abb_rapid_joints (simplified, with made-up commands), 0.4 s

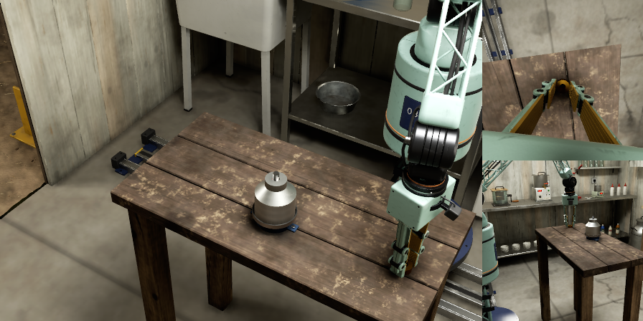R joints -14 45 106 0 29 -61, 768 187 28, 0 0 -100, 97 -26 0, 36. Torso joints 156. Camera 1777 396 1124, -65 -42 -64, -54 84 0
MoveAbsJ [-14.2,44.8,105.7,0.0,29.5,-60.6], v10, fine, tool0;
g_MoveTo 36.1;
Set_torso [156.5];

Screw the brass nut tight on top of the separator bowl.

MoveAbsJ [-12.1,39.4,105.1,-0.2,35.5,-76.0], v300, fine, tool0;
g_MoveTo 26.9;
